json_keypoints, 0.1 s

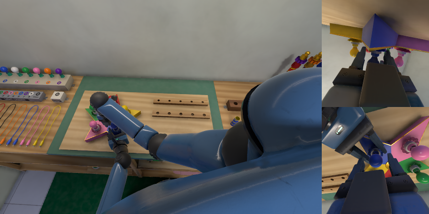R 542 13 894, 0 -1 -100, 54 84 -1, 70. L 538 14 855, 95 -9 -31, 10 100 0, 54. Base. Camera 93 -34 1617, 49 -27 -83, -48 -88 0
{"right": {"points": [542.1, 14.1, 1013.9, 517.7, -24.4, 894.3, 566.1, 50.9, 893.6]}, "left": {"points": [424.0, 24.7, 891.4, 541.3, 50.7, 854.6, 534.1, -23.2, 854.6]}, "base": [0.0, 0.0, 0.000]}

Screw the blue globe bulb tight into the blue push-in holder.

{"right": {"points": [541.9, 14.2, 1013.8, 517.5, -24.4, 894.1, 566.0, 50.9, 893.4]}, "left": {"points": [424.0, 25.0, 891.6, 541.2, 50.8, 854.4, 534.0, -23.1, 854.6]}, "base": [-0.1, -0.1, 0.000]}
